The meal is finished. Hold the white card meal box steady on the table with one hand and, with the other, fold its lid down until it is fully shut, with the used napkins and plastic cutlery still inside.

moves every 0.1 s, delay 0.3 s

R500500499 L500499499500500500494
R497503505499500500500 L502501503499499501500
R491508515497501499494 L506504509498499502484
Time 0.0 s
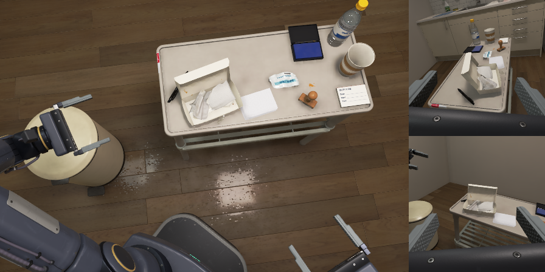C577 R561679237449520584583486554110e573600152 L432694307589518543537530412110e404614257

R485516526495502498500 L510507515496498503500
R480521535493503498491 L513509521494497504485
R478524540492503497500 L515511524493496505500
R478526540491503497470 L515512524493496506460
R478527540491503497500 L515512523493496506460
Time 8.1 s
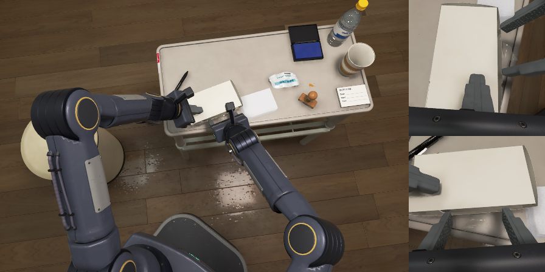C577 R515752325477579557592500538070e555662232 L497750330559578522535500406000e438635289

R507475479e505466489 L476471491500500500540
R507477478 L471476490500500500540
R509478477 L468479490500500500540
R510478477 L467481489500500500540
R508482480 L472486490500500500540
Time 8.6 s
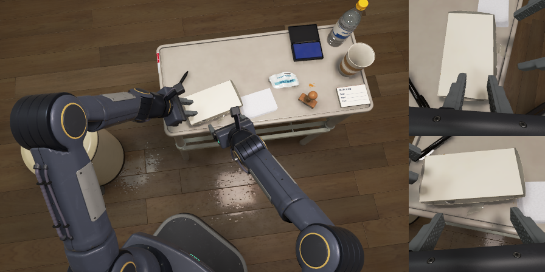C577 R517744319477579557592499538093e558648228 L491738328559578522535500406029e437623282

R506487484 L477490493500500500530
R503493491 L487495496
R501497497
hold
hold
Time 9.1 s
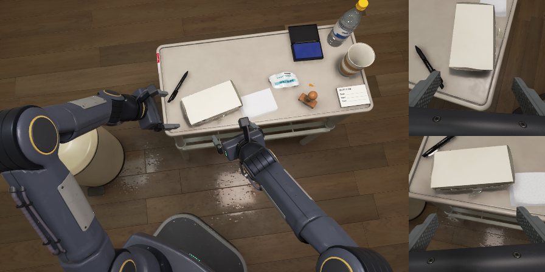C577 R522733307477579557592500538110e561634220 L474728323559578522535500406108e430614273

hold
hold
hold
hold
hold
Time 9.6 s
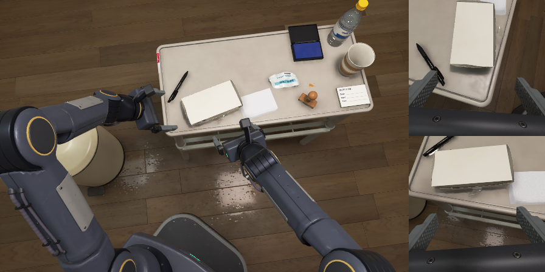C577 R522732307477579557592500538110e562634220 L473728323559578522535500406109e430614272

hold
hold
hold
hold
hold
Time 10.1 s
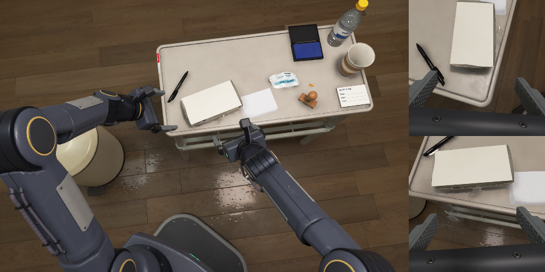C577 R522732307477579557592500538110e562634220 L473728323559578522535500406109e430614273

done
